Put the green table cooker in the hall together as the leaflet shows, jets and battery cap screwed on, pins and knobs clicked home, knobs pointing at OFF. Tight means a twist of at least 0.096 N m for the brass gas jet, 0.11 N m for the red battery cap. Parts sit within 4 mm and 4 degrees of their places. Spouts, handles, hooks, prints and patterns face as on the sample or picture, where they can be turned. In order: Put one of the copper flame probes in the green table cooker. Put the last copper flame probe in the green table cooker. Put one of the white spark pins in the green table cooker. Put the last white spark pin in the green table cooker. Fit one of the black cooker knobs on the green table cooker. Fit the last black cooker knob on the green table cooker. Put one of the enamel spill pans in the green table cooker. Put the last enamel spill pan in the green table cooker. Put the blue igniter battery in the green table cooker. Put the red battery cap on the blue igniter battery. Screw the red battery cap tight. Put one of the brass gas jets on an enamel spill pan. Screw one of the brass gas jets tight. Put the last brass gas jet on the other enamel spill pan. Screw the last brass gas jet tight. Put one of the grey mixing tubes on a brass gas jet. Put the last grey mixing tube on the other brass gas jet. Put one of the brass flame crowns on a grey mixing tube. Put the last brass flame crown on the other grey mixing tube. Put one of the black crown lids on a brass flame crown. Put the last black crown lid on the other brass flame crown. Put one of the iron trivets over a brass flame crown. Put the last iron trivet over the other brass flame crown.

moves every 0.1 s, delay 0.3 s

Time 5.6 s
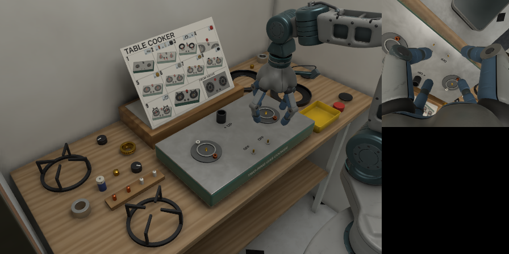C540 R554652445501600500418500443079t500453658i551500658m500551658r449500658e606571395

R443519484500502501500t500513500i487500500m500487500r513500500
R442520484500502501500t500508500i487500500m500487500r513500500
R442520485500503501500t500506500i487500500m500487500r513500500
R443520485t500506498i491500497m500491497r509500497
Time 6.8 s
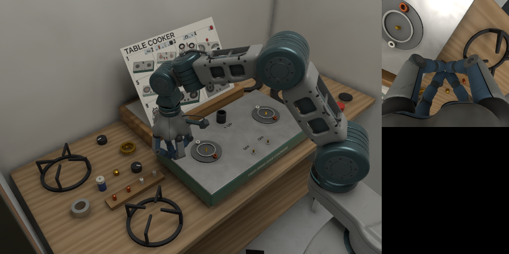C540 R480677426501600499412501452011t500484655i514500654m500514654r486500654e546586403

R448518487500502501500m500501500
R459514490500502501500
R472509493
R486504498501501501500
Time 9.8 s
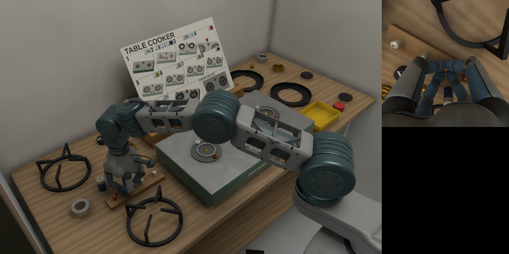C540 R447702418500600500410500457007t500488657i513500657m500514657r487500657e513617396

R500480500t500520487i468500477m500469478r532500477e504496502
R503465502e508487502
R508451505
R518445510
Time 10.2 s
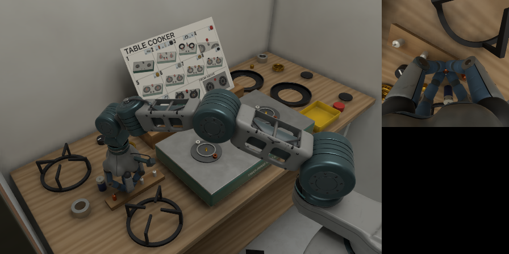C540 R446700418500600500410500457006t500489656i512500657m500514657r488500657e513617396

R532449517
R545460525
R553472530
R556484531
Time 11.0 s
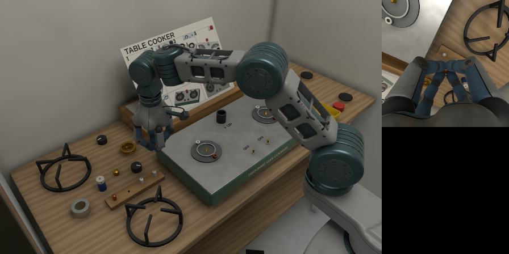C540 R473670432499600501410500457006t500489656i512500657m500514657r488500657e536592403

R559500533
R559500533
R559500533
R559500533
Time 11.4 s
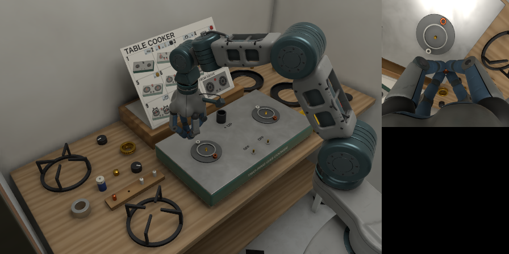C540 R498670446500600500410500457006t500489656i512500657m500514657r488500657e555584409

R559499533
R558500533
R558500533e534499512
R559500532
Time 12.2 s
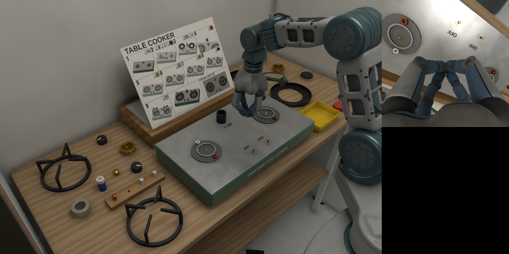C540 R547670473500600500410500457006t500489656i512500657m500514657r488500657e585579418

R537499520
R521500512
R508500505
hold
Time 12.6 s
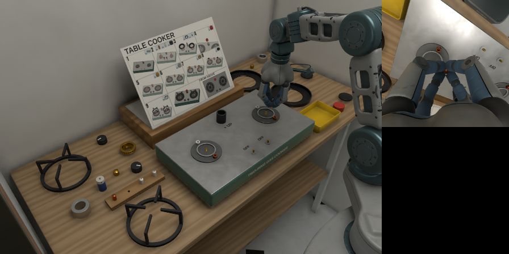C540 R569670485500600500410500457006t500489656i512500657m500514657r488500657e596580422

hold
hold
R500500500
R500501500
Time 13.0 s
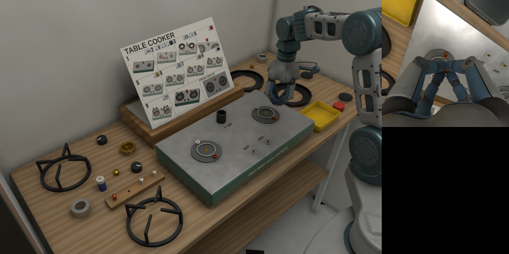C540 R573670487500600500410500457006t500489656i512500657m500514657r488500657e598580424

R500509500
R501518500
R501525500
R501526500
R500521500
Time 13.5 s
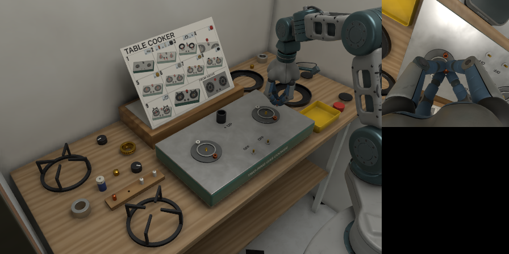C540 R573670487500600500410500457006t500489656i512500657m500514657r488500657e598581424

R499514500
R500510500
R500510499m500469477
R500513500i467500476m500468476r533500476
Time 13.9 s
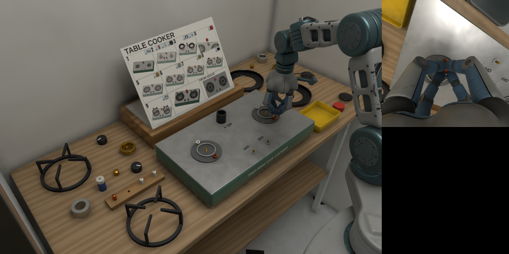C540 R573680487500600500410500457006t500489656i512500657m500514657r488500657e597583427

R500514500i467500475
R500513500t500522485i466500474m500467475r534500474
Rt500523485i465500473m500466474r535500473
R500509500t500524484i463500472m500465473r536500472
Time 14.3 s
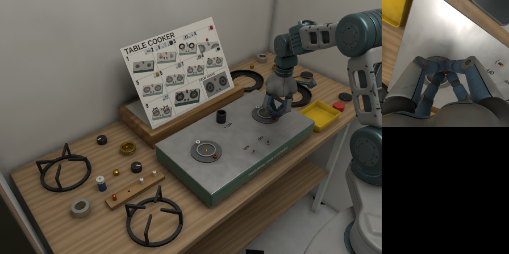C540 R573683487500600501410500457006t500489656i512500657m500513656r488500657e597583428

Rt500524483i463500470m500464471r537500470
hold
R500507500t500513492i479500487m500480487r521500487
R500503500t500500501i500500501m500500501r500500501
R500501500t500498500i502500500m500502500r498500500
Rt500496500i504500500m500504500r496500500
Rt500491499i508500499m500508499r492500499
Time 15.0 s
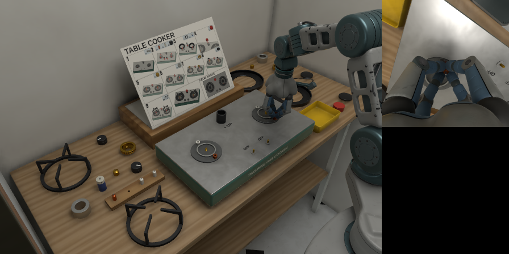C540 R573684487500600501410500457006t500489656i512500656m500514656r488500656e597584429

R500500500t500489501i509500500m500509500r491500500
R500493500t500493501i507500500m500505501
R500483500i503500501r497500501
R494474497
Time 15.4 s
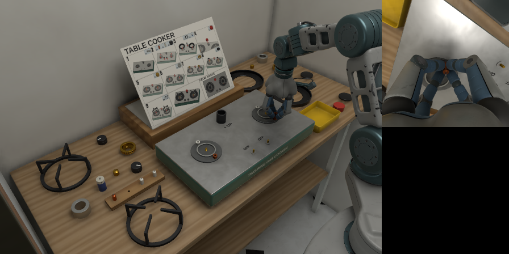C540 R573685487500600500410500457015t500484656i517500657m500518656r484500657e597584429

R483470491
R469475482
R456486474
R448496470
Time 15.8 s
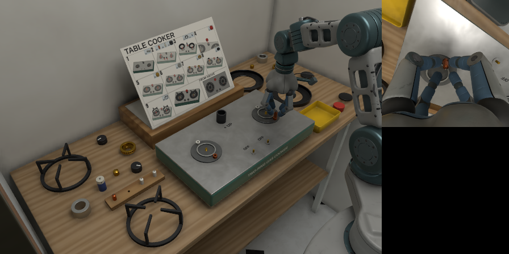C540 R572678487500600500410500457027t500477657i523500657m500523657r477500657e597582426

R445500469
R445500468
R445500468
R445500468
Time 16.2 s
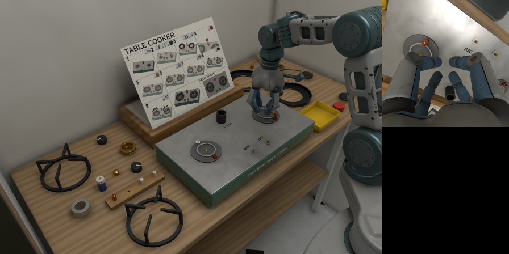C540 R556671477500600501410500457027t500477657i523500658m500523657r477500658e590579420

R445500469e472505493
R446500469
R446500469
R445500468
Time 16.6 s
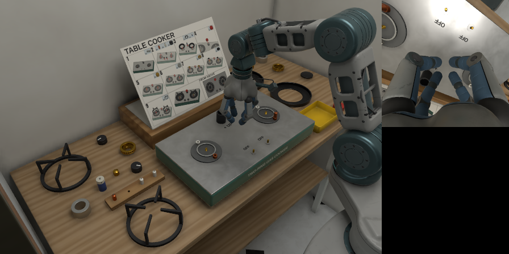C540 R533671464500600501410501457027t500477657i523500658m500523657r477500658e578579415

R445500468
R447500469
R446500470
R445501469
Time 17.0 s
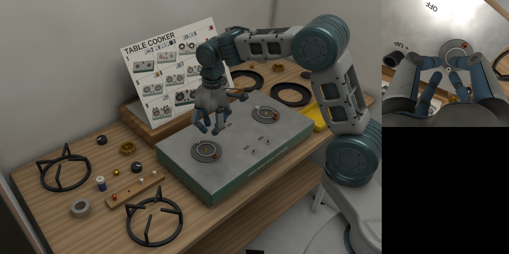C540 R510671451501600500410501457027t500477657i523500658m500523657r477500658e565582412

R445501468
R446500468
R446500469
R446500469
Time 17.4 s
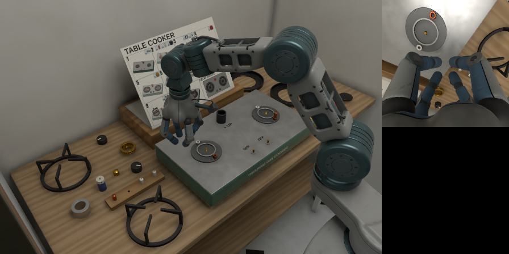C540 R487671438501600500410501457027t500477657i523500658m500523657r477500658e549586407

R446500469
R447502469
R449505471
R455514473
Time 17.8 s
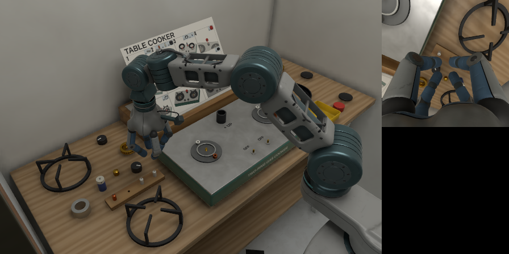C540 R464671425501600500410501457027t500477657i523500658m500523657r477500658e531595401

R469530478
R481540485
R488535496
R491523501
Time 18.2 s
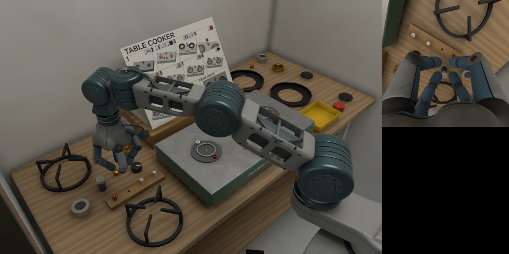C540 R444674413501600500410501457027t500477657i523500658m500523657r477500658e512612392

R494511502
hold
hold
hold
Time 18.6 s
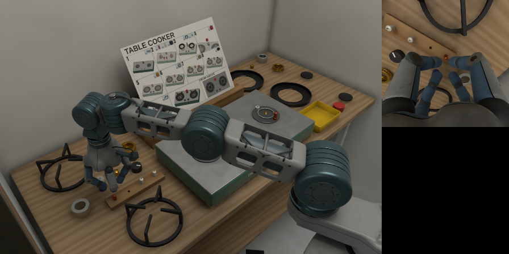C540 R437688409501600500410501457027t500477657i523500658m500523657r477500658e506623388

R500508500
R500517499
R500524500
R500525500
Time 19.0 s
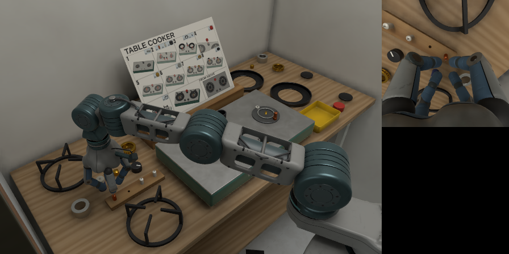C540 R437689410500600500410500457027t500477657i523500658m500523657r477500658e506625388

R501523500
R500518500
R500510500
hold
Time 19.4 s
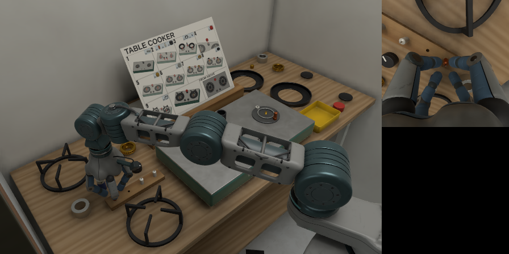C540 R437697410500600500410500457027t500477657i523500658m500523657r477500658e506627389

R500500500
hold
hold
Rt500511501i488500500m500488500r511500500
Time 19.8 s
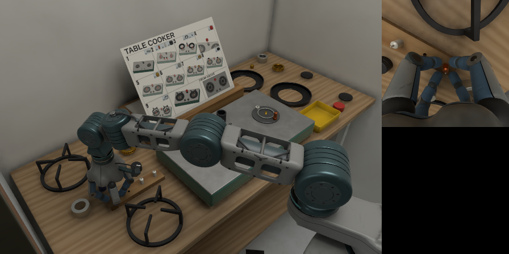C540 R437702410500600500410500457027t500477657i523500658m500523657r477500658e506628389

hold
Rt500504499i494500498m500494498r506500498
Rt500515491i476500486m500476486r525500486
Rt500519488i471500481m500471481r530500481
Rt500523485i465500474m500466475r535500475
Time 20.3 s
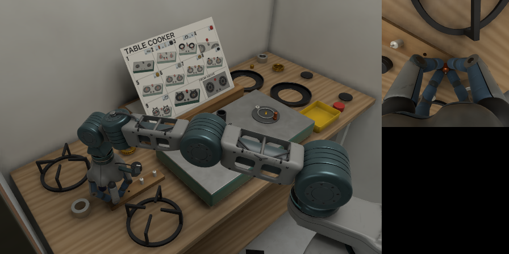C540 R437702410500600500410500457012t500485658i516500658m500516658r484500658e506628389

Rt500531477i454500459m500455460r545500459
R500499500t500531476i454500457m500455458r546500457
R502493501
R506484502e507485506
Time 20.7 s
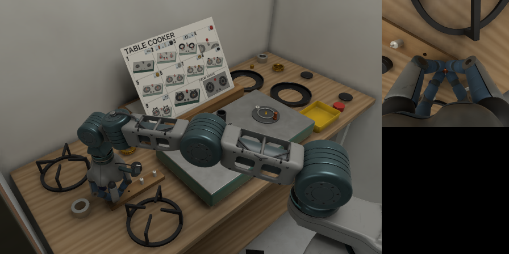C540 R437702410500600500410500457006t500487656i512500656m500512656r488500656e506628389

R517478507t500531476i454500456m500455457r546500456
R534478514
R549480518
R556480520499500500500
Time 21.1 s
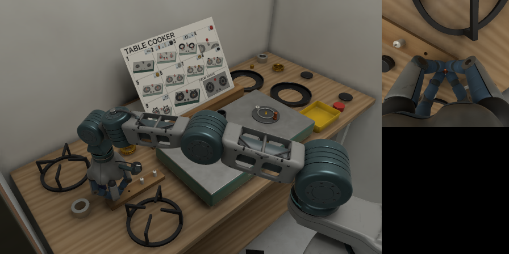C540 R437701410500600500410500457005t500488655i512500656m500512656r488500656e507626390

R559479521
R560479522
R560480522i453500455m500454456r547500455
R559480522
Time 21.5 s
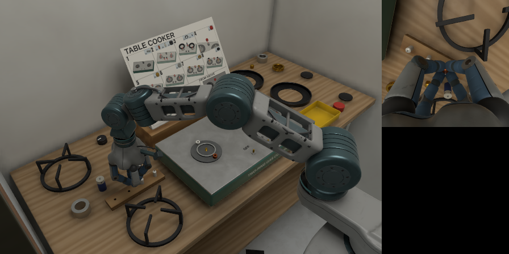C540 R455691417499600501410500457005t500488655i512500656m500512656r488500656e522605398

R559480522
R559479522
R558479522
R556480521
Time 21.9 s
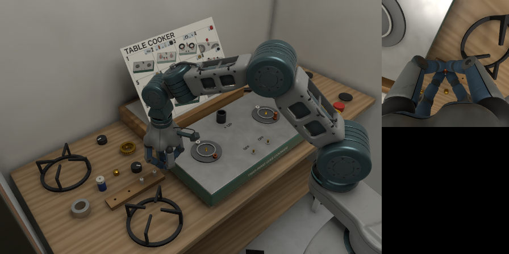C540 R480682425499600500410499457005t500488655i512500656m500512656r488500656e544589403

R550483519
R539487514
R525491509
R511496504
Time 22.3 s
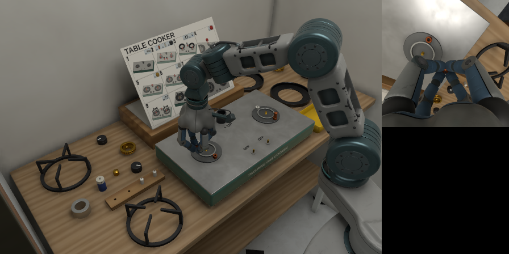C540 R504674434499600500410499457005t500488655i512500656m500512656r488500656e564580405

hold
hold
hold
R499509500
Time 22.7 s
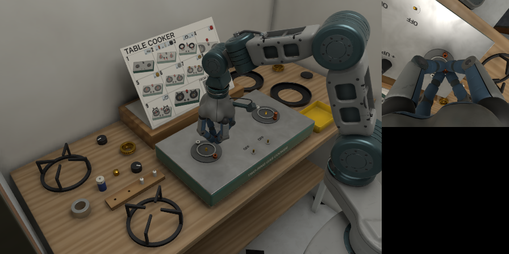C540 R516670438499600500410499457005t500488655i512500656m500512656r488500656e574577405

R499518500t500531477r547499454
R500525500
R500527500
R500522500
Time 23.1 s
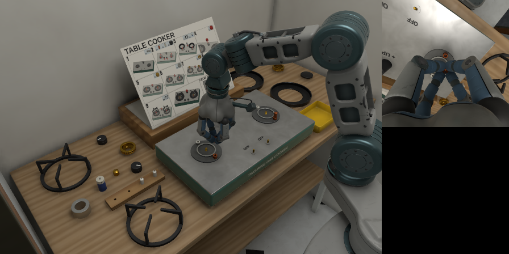C540 R516671438500600500410500457005t500488655i512500656m500512656r488500656e573577406

R500514500
R500510500
R501509500
R500511500t500530478i454499455
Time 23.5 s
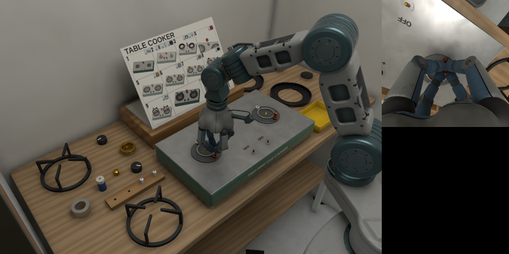C540 R515681438500600500410500457005t500488655i512500656m500512656r488500656e569579408

R500513500
Rt500532475r546500455
hold
hold
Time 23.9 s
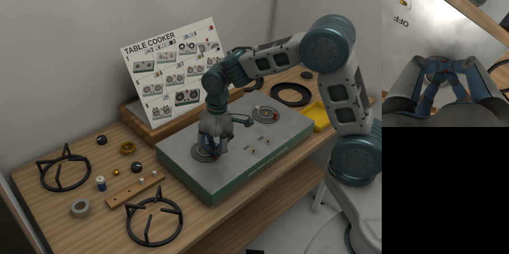C540 R515683438500600500410500457005t500488655i512500656m500512656r488500656e569580408

R500505500t500518489i472500481m500473481r528500481
R500502500t500500501i500500501m500499500r500500501
R500501500t500498500i502500500m500502500r498500500
Rt500496500i504500500m500504500r496500500
Rt500493499i507500499m500507499r492500499
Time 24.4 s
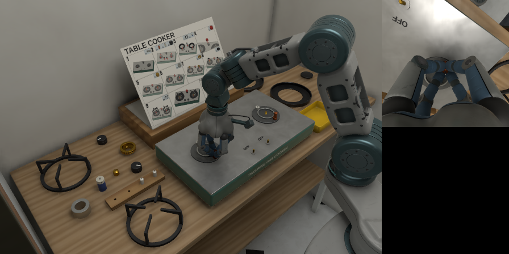C540 R515684438499600500410500457005t500488655i512500656m500512656r488500656e568580409

R500499500t500491501i509500500m500509501r491500500
R500489500t500494501i507500500m500507501
R499479500i503500501r497500501
R489471498t500500501i501500501
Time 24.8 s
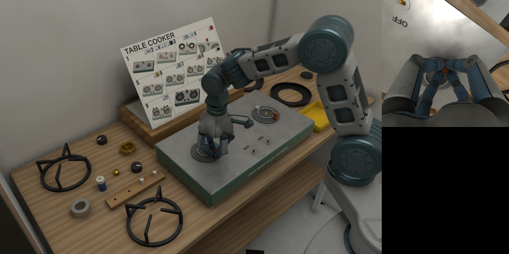C540 R515685438500600500410500457014t500483656i517500657m500516656r484500657e568580408

R477470495t500500501
R460480492
R448492489
R441499487
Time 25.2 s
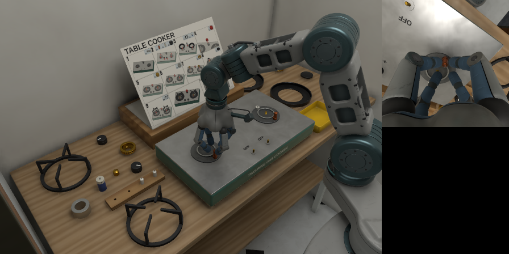C540 R514677438500600500410500457027t500477657i523500657m500523657r477500657e570579407

R440500486e454521498
R441500486e454524497
R441501487
R441505487
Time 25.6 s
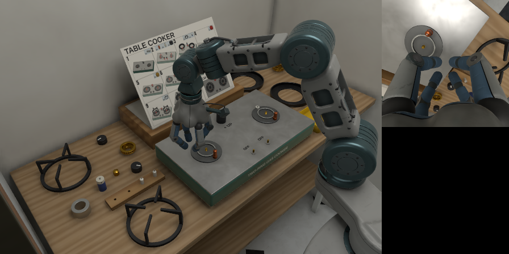C540 R497672435500600500410500457027t500477658i523500658m500523657r477500658e556583406

R444512487
R457526490
R471537494
R486536498
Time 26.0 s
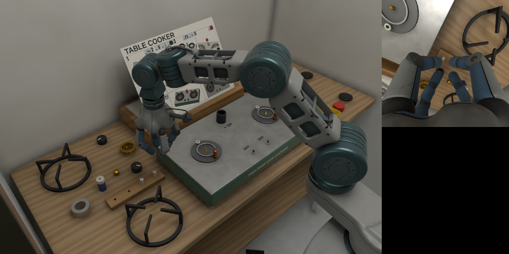C540 R470672429501600499410501457027t500477658i523500658m500523657r477500658e536594404

R495527500
R500514501
R501505501
hold
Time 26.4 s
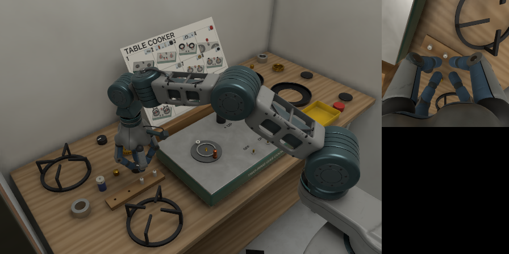C540 R457683425501600499410501457027t500477658i523500658m500523657r477500658e523606402

hold
R500508500
R500517500
R500524500
